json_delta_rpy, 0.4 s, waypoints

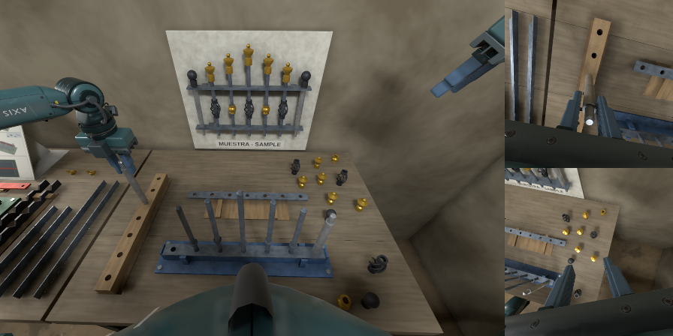R 491 -377 419, 38 18 -91, 42 -91 0, 44. L 507 350 188, 1 0 -100, -3 -100 0, 23. Base. Head 0 43. Camera 112 0 563, 73 0 -69, 0 -100 0

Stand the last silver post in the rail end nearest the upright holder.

{"left": {"position": {"x": 0.0, "y": -0.4, "z": 8.6}, "grip": 0.00}, "base": {"forward": -0.2, "left": 0.0, "turn_left": 0.0}}
